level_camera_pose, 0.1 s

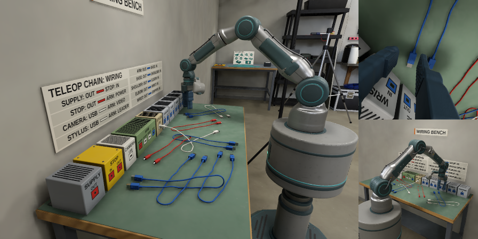R 63 365 1248, 4 100 -8, 47 -9 -88, 35. Base. Camera 1239, 0 34 94, 100 0 0
R516591562504600492547491412035 B500500500

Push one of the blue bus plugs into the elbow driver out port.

R515594562509598483545480413025
